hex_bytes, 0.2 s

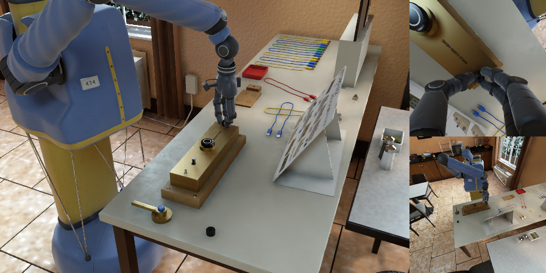R 64 706 1264, -1 100 0, -30 0 95, 12, tips 0 -19 176, 15 15 178, -15 16 178. Base. Camera 816, -1 52 85, 100 1 0

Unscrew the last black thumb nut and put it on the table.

7F68037FE802802327FFF800800800800800800800800800800800800
